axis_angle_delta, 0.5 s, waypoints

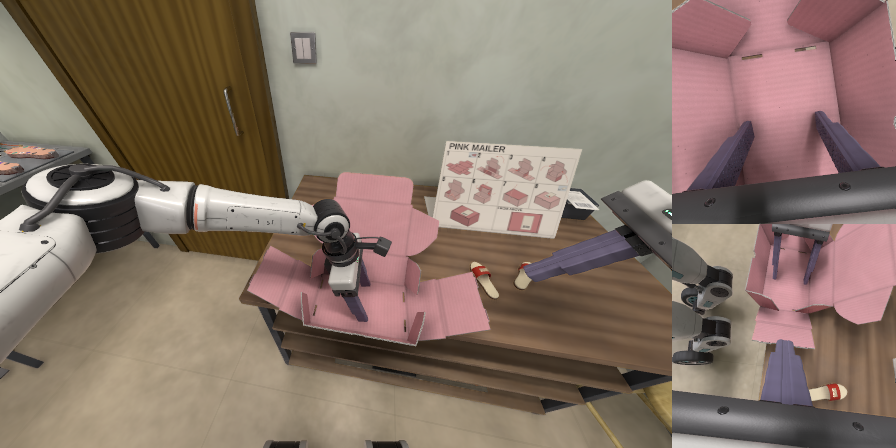R 368 -331 896, 13 55 -82, 98 -19 4, 0. L 429 -67 697, -5 -31 -95, -99 17 0, 82. Base. Head 0 43. Camera 150 1 1205, 73 0 -68, 0 -100 0

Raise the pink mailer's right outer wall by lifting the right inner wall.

right position: 1.9 -0.9 -2.2; rotation: -0.24 -0.38 0.89 24.2; gripper: 4.0
left position: 5.3 -0.5 -1.6; rotation: 0.93 0.09 -0.35 0.5; gripper: 8.2
base: 0.0 0.0 0.0
